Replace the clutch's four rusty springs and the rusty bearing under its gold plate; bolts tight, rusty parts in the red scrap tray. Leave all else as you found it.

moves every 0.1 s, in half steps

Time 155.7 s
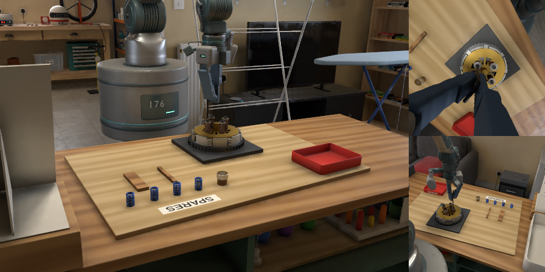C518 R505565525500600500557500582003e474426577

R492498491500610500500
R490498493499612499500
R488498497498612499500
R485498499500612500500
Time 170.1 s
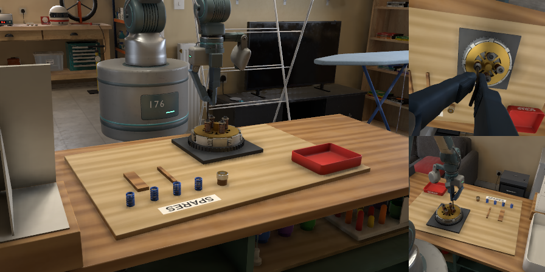C518 R503567524500600500591501542004e474427576

R507498509500392500500
R505498510503392499500
R503498511503392500500
R501498512500394500500
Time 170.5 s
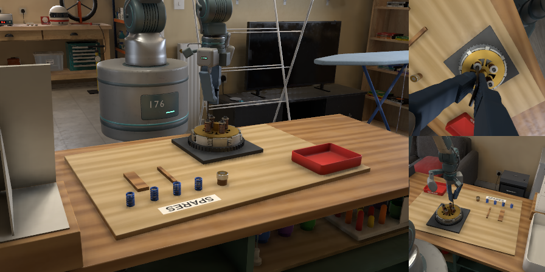C518 R504567526500600500531500595004e475427577

R501498513500394500500
R499498513500394500500
R496498512500392500500
R494498511500392500500
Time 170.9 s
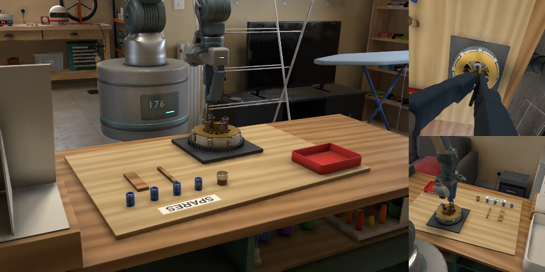C518 R504567528500600500453500588004e475426578

R492498510502392501500
R490498508502394501500
R490498507499394501500
R490498504498394501500
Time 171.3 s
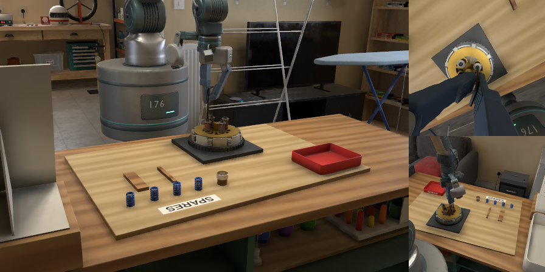C518 R502567529500600500404500527004e474425579

R490498502501396502500
R492498501500414500500
R494496502500440500500
R498490502500476500500
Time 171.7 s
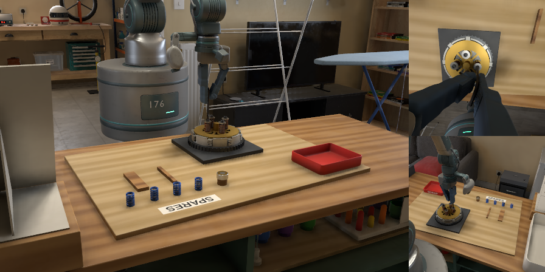C518 R500567529500600500404500472004e473425579

R499484502500510500500
R505486504498554499500
R507494504500590500500
R510498501500604500500
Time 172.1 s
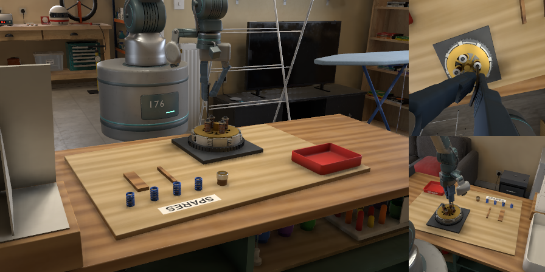C518 R502565529500600500402500519004e473424580

R510498499500608498500
R510498497499610498500
R509498495500612500500
R508498494500612500500
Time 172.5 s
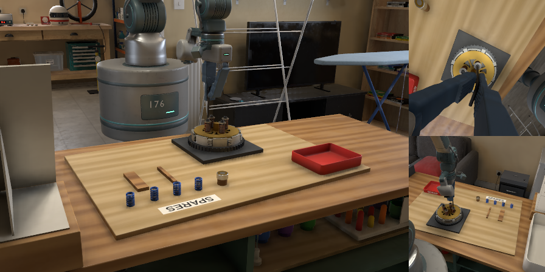C518 R504565528500600500448500586004e474425579

R505498494501612498500
R502496492501610498500
R498498489500610500500
R498498492500610500500
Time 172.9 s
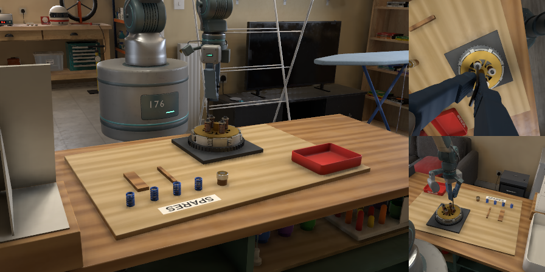C518 R504565526500600501529499596004e474426578

R497498493500610498500
R494496492497610499500
R493498493499612498500
R490498496500612500500
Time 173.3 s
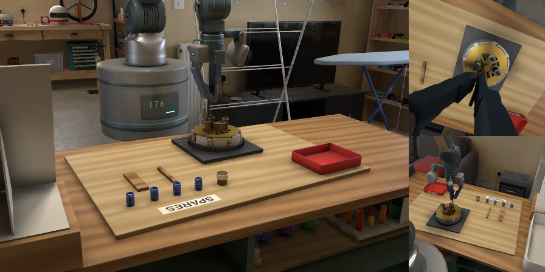C518 R503565524500600500591500542004e474426577

R488498497500612500500
R488496498498612499500
R488496501498612500500
R488498505500610498500
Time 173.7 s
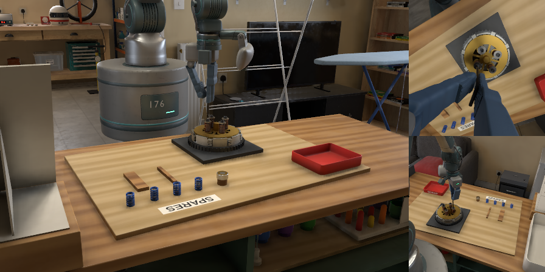C518 R501565524500600500592500460004e473426577

R490498507499610498500
R491498508500610500500
R492498509500612500500
R493498512500612500500
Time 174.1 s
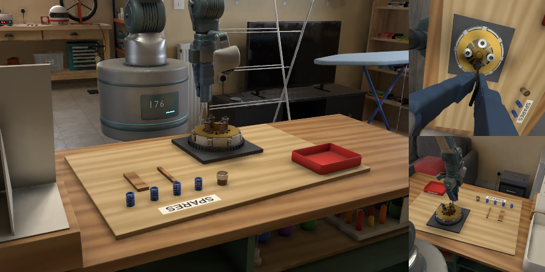C518 R499565525500600500531500405004e472425578

R494498513500608500500
R498498510500590500500
R500496508500564500500
R499496504500534500500
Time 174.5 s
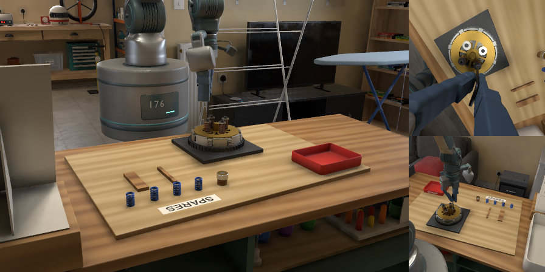C518 R499565527500600500473500404004e471425579

R499498502
R499498502500502500500
R501498502
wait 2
R499500502
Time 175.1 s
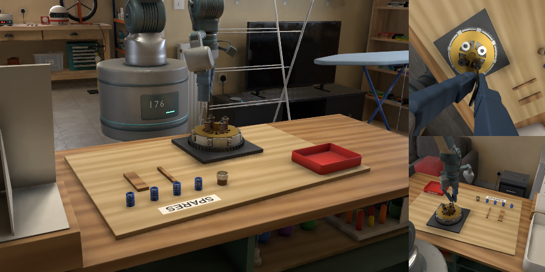C518 R499565527500600500470500404004e472425579

R499502502
R499506502
R500508500
R500506500
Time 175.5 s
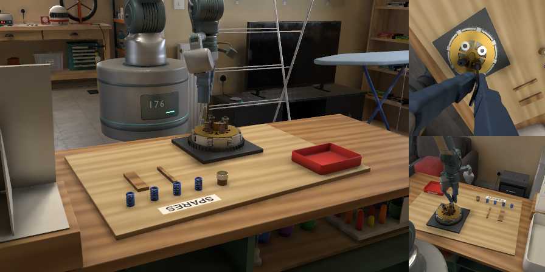C518 R499566527500600500470500404004e472425578

R499502502
hold
hold
R499500498500472500500
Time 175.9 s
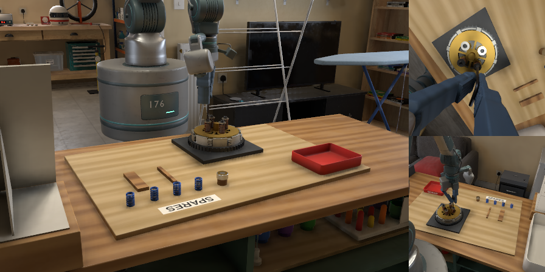C518 R499567527500600500470500404004e472425578

R499500496500438500500
R501500494500410500500
R503500492500394500500
R505500492500388500500
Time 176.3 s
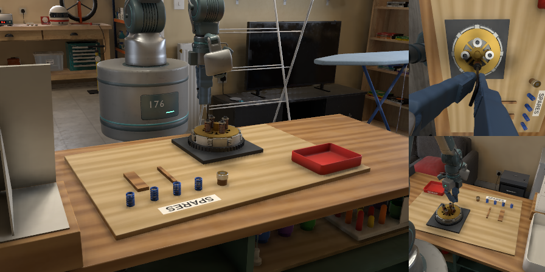C518 R499567525500600501531501405004e472426577

R506500494498386499500
R509500496498384499500
R510500498500384500500
R510500500500386500500
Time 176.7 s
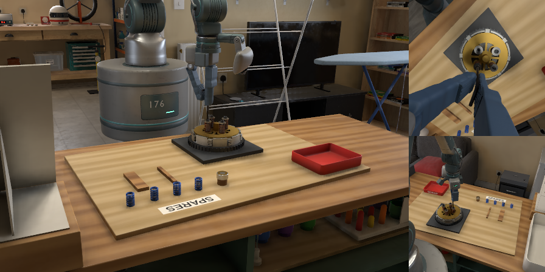C518 R501566524499600500592500461004e473427576

R510500502500386500500
R511500504500384500500
R510498506502384500500
R508498508500384500500
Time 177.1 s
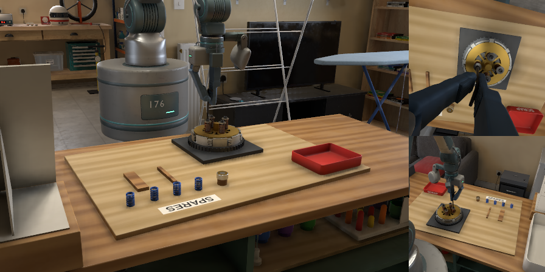C518 R503566524499600500589501545004e474427576

R506498510500386500500
R504498511500386500500
R503498513500386500500
R500498513500386500500
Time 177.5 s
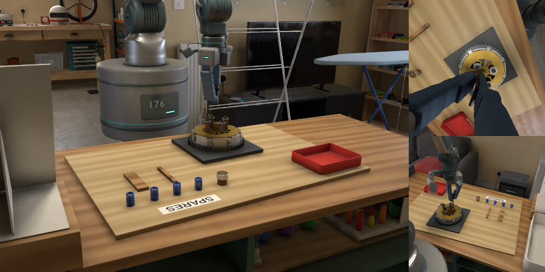C518 R504566526500600500524500597004e475426577

R499498513500386502500
R496498512502388502500
R494498511502388500500
R492498509500386500500
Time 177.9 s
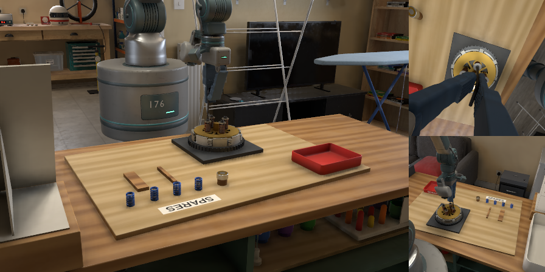C518 R504566528500600500442500582004e474426578

R490498507500386500500
R488498505500386500500
R489498504500390500500
R490498503499408503500
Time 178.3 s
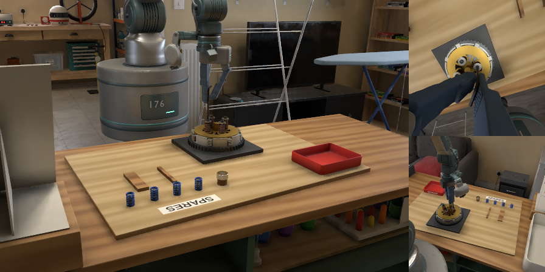C518 R502566529500600500401500510004e473425579

R494498501498434502500
R496498500500464500500
R498498502
hold
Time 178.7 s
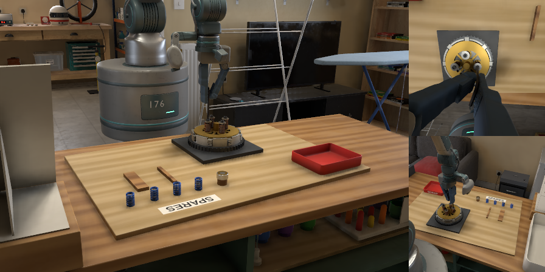C518 R501566529500600500402500479004e473425579

hold
R499498506492500498500
R498500508484500497522
R498498508486500497500
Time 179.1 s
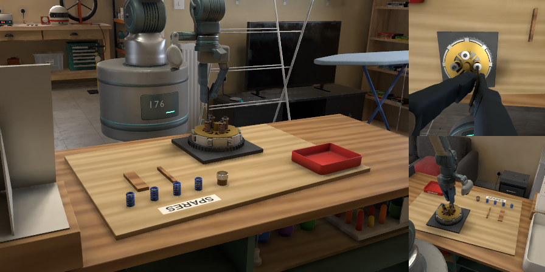C518 R501567530501600494402500479004e472424581

hold
hold
hold
hold
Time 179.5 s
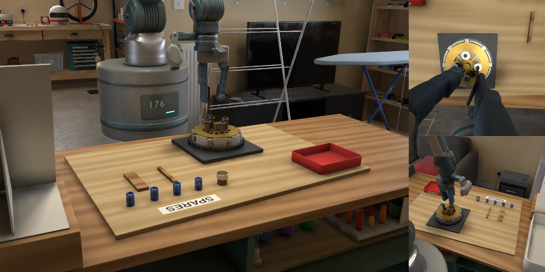C518 R501567530501600492402500479028e472423582

hold
R492498508500494500500
R484500515500488502500
R482498516500486502500
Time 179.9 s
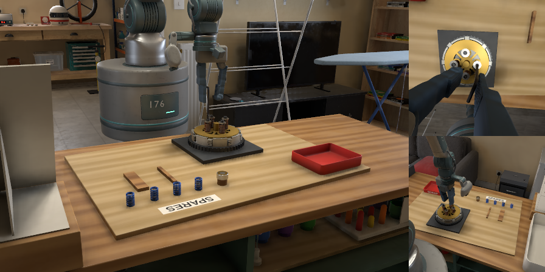C518 R499567532501600492403499475028e472423582

R484498514500488500500
R489498509500492500500
hold
hold
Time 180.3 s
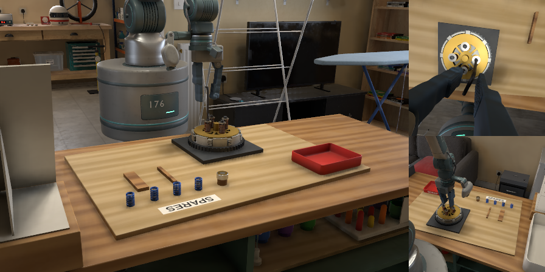C518 R497567533501600492405499468028e470422583

R501498490507520498500
R502496475516542497500
R503496468521556498500
R503498470525562496494
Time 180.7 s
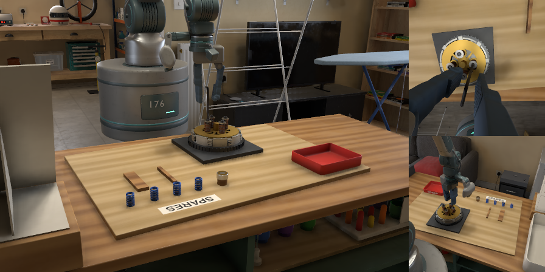C518 R497566529502600502400502495028e471425578

R505504486531564488500
R506510502539564477500
R507514513541564471500
R509514516542564469500
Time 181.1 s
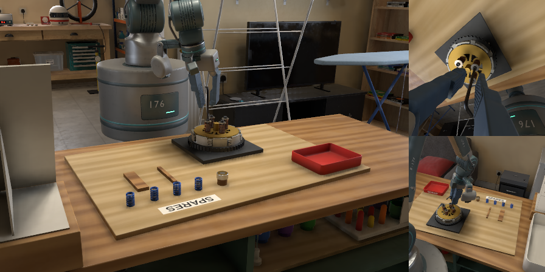C518 R499569528522595523411510544022e466431567

R509512515538556473500
R509508511529544479500
R506502508516526488500
hold
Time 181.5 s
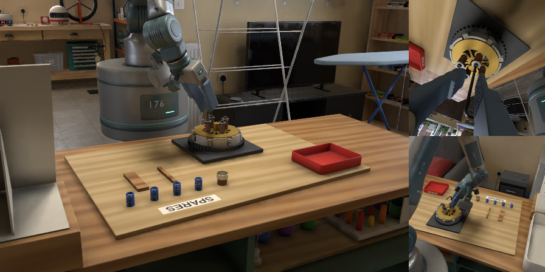C518 R501571529546583531432510573022e461436559

hold
hold
R504500499
R510500496500498500478
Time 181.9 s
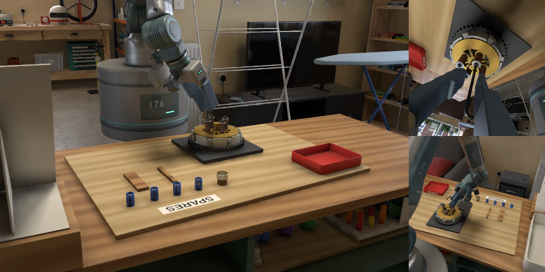C518 R501571529546583531432510573022e461436559

hold
R501498501500500500500
hold
hold
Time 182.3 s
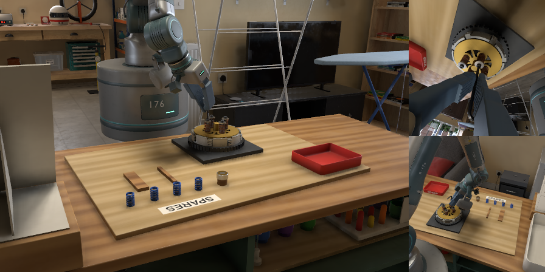C518 R502571529546583532432510572004e461437558

hold
hold
hold
R500494500510500502500
R500488497518500502500
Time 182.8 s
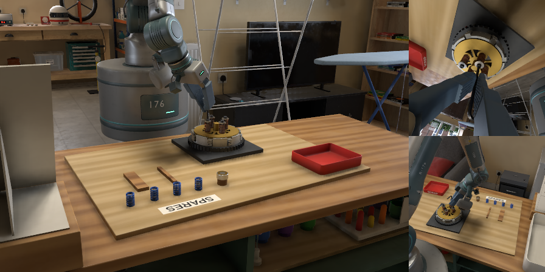C518 R502571528546582534432508573004e461437558

R500480497518500501500
R499470496511502503500
R493464487502516507500
R483468474492534514500
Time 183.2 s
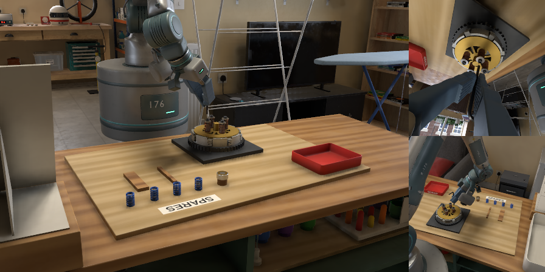C518 R502565526545580539436499576004e460437558

R472486458488556524500
R465504443487572532500
R460512435491580538500
R457514436496582541500
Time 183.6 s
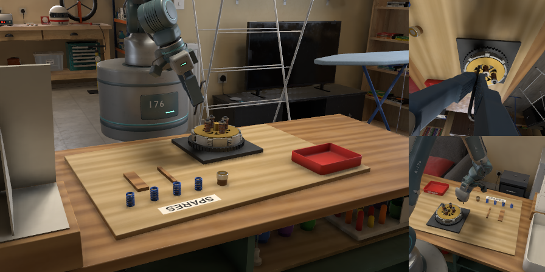C518 R494565515538592511481496598004e458430565

R458512441501578539500
R460510445505574538500
R460510448512574535500
R458512449519576532500
